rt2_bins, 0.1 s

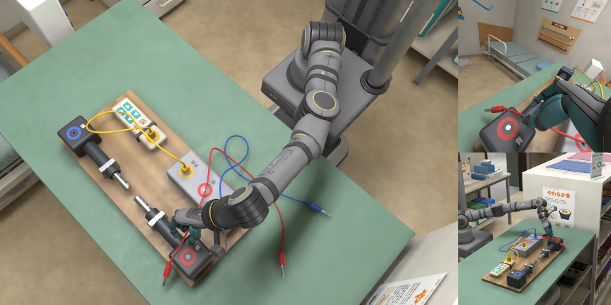R 690 114 125, 42 11 -90, 25 -97 0, 10, tips 12 23 104, 13 55 105, 5 37 62. Base. Camera 739 295 996, -29 -27 -92, -70 71 1

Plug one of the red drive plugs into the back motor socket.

0 128 128 124 128 129 128 222 128 128 128 128 128 128 128 128 128 128 128 128
